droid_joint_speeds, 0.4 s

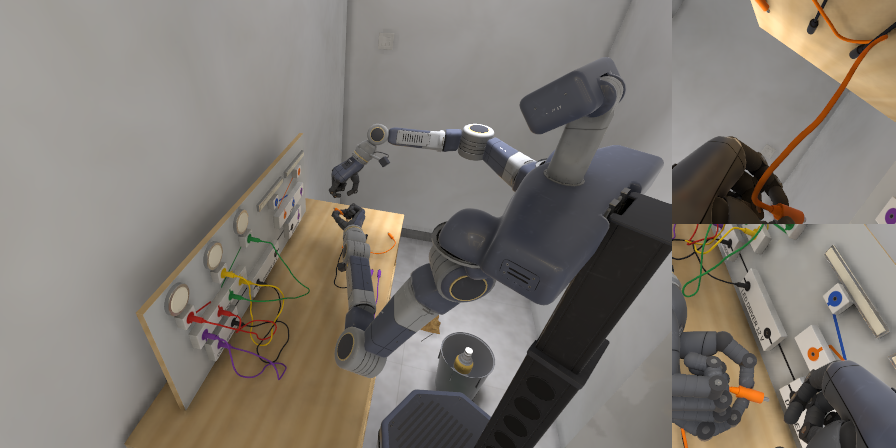R joints 15 92 -91 51 114 -59 -44, 634 -7 219, 7 -2 -100, 31 95 0, 11, tips 18 29 107, 17 65 108, 6 43 74, -10 40 65, -21 39 59. L joints 47 35 -86 91 21 -4 -94, 613 33 194, 98 -5 17, 1 97 26, 1, tips 17 -34 106, 18 -56 109, 6 -45 63, -10 -43 56, -22 -42 51. Torso joints 638. Base. Camera -124 721 878, 59 -54 -59, -66 -75 2

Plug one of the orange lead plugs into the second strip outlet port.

[0.28, 0.16, -0.59, 0.56, -0.56, 0.73, 1.50, 0.89, 0.000, 0.000, 0.000, 0.000, 0.000, 0.000, 0.000, 0.000, 0.000, 0.000, 0.000, 0.003, -0.001, 0.000, 0.002, -0.75, -0.27, 1.00, 0.10, -0.61, -1.32, -0.39, 1.00, 0.000, -0.008, -0.005, 0.001, 0.005, -0.005, 0.000, 0.000, 0.000, 0.000, 0.000, 0.000, 0.000, 0.000, 0.000, 0.000, 0.000, 0.000, 0.000]
